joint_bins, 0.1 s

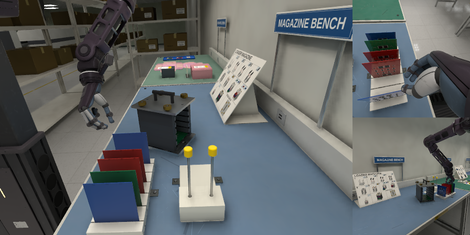R joints 7 82 -125 116 10 -37 -46, -152 -396 175, -7 -50 -86, -80 54 -25, 13, tips 13 26 105, 20 52 105, 5 52 105, -8 34 56, -18 33 50. Torso joints 928. Base. Camera -648 -610 415, 90 3 -43, 1 -100 -6

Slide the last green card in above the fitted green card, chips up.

109 118 131 111 108 130 130 41 128 128 128 128 128 128 128 128 128 128 128 128 128 128 128 129 128 128 128
